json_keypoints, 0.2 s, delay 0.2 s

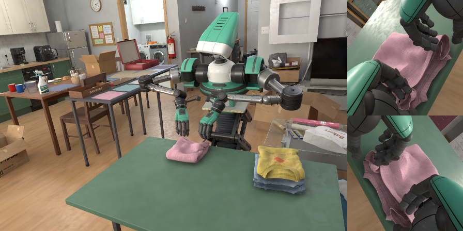R 431 -95 57, 3 0 -100, 87 50 2, 24, tips 15 27 124, 21 66 125, 4 66 125, -12 66 122, -28 68 110. L 434 27 57, 4 0 -100, -87 50 -3, 23, tips 15 -28 124, 21 -66 125, 4 -66 125, -13 -66 122, -28 -68 109. Base. Camera 1558 480 628, -82 -47 -34, -47 88 -9
{"right": {"points": [427.8, -95.4, 176.6, 412.0, -105.9, 56.2, 449.8, -84.4, 57.2], "thumb": [15.1, 27.3, 124.2], "index": [20.9, 65.7, 125.2], "middle": [4.0, 65.9, 125.2], "ring": [-12.4, 66.3, 121.6], "little": [-27.9, 68.1, 109.5]}, "left": {"points": [429.3, 26.2, 177.3, 414.7, 37.2, 56.7, 452.3, 15.8, 58.0], "thumb": [14.8, -27.6, 124.3], "index": [21.1, -66.0, 125.2], "middle": [4.2, -65.8, 125.1], "ring": [-12.6, -66.1, 121.7], "little": [-27.9, -68.0, 108.8]}, "base": [0.0, 0.0, 0.000]}

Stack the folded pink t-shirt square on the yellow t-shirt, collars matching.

{"right": {"points": [438.8, -98.1, 222.3, 419.1, -108.2, 102.4, 456.7, -86.3, 102.3], "thumb": [14.7, 27.0, 124.3], "index": [20.9, 65.7, 125.1], "ring": [-12.3, 66.4, 121.6]}, "left": {"points": [442.0, 30.0, 223.2, 423.0, 40.7, 103.2, 460.9, 19.2, 103.2], "thumb": [15.0, -26.9, 124.2], "index": [21.2, -65.8, 125.1], "middle": [3.8, -66.4, 124.9], "ring": [-12.6, -66.3, 121.8], "little": [-28.1, -68.5, 109.2]}}
